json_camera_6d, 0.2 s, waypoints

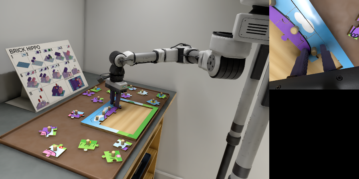R -98 68 1070, -10 93 36, -70 -32 64, 27. Base. Camera 482, 10 -93 -35
{"arm": {"position": [-0.098, 0.068, 1.070], "rotation": [-0.711, 0.188, -0.678, -0.696, -0.323, 0.641], "gripper": 0.027}, "base": [0.000, 0.000, 0.000]}

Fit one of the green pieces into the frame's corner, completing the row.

{"arm": {"position": [-0.097, 0.056, 1.066], "rotation": [-0.710, 0.189, -0.678, -0.697, -0.323, 0.640], "gripper": 0.027}, "base": [0.000, 0.000, 0.000]}
